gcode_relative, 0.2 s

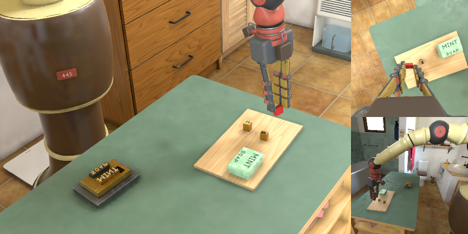R 695 444 899, 10 7 -99, 25 -97 -5, 23. Camera 1577 -100 1592, -78 25 -58, 35 93 -7

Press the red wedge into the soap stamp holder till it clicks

G91 G1 X0.4 Y-29.2 Z4.0 A4.8 B-5.5 C-5.7 S14.5
